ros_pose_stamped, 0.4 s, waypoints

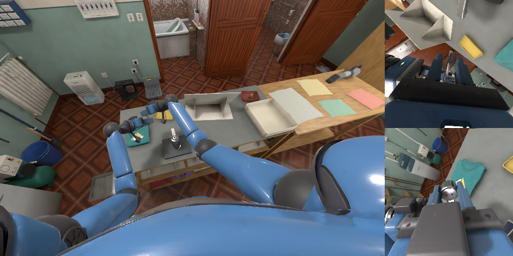R 667 189 290, 27 78 -57, 64 -59 -50, 37. L 615 172 264, 57 -60 -56, 18 76 -63, 30. Base. Camera 101 -12 899, 55 -9 -83, -16 -99 0
right_pose: {position: {x: 0.6666, y: 0.1894, z: 0.2901}, orientation: {x: -0.847, y: -0.258, z: -0.273, w: 0.375}}
right_gripper: {position: 0.0371}
left_pose: {position: {x: 0.6149, y: 0.1715, z: 0.2637}, orientation: {x: -0.023, y: 0.884, z: -0.348, w: 0.311}}
left_gripper: {position: 0.0300}
base: {forward: 0.0000, left: 0.0000, turn_left: 0.000}

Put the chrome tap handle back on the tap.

right_pose: {position: {x: 0.6629, y: 0.1872, z: 0.2867}, orientation: {x: -0.840, y: -0.293, z: -0.278, w: 0.362}}
right_gripper: {position: 0.0277}
left_pose: {position: {x: 0.5826, y: 0.2089, z: 0.2832}, orientation: {x: -0.024, y: 0.894, z: -0.333, w: 0.298}}
left_gripper: {position: 0.0600}
base: {forward: 0.0001, left: 0.0001, turn_left: 0.000}
